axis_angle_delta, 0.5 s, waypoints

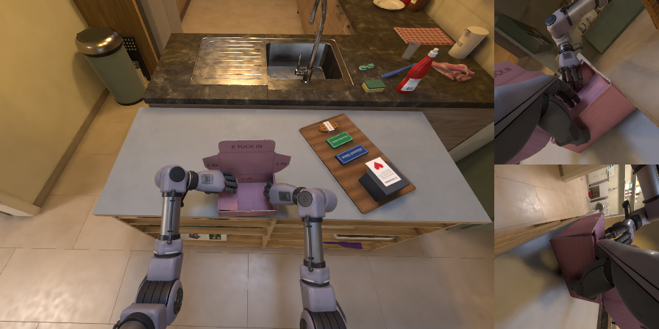R 554 -109 866, 64 9 -76, -15 99 -2, 5, tips 16 40 123, 22 60 125, 5 59 125, -12 58 122, -31 61 109. L 547 86 897, 22 -31 -93, 3 95 -31, 54, tips 15 -13 125, 24 -82 125, 5 -81 126, -14 -82 122, -35 -81 109. Base. Head 0 58. Camera 229 0 1597, 53 0 -85, 0 -100 0

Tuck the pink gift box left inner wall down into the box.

right position: -0.1 0.1 -0.1; rotation: 0.59 0.80 0.13 0.1; gripper: 0.0; thumb: 0.2 1.0 -0.3; index: 0.0 -0.5 -0.2; middle: 0.0 -0.4 -0.1; ring: 0.0 -0.2 -0.1; little: 0.0 -0.1 0.0
left position: 0.1 0.7 -1.0; rotation: 0.73 0.19 -0.65 3.3; gripper: 4.5; thumb: 0.0 -0.8 0.0; index: 0.0 -0.1 0.0; middle: 0.0 0.3 0.0; ring: 0.0 1.0 0.0; little: 0.2 1.0 0.0
base: 0.0 0.0 0.0
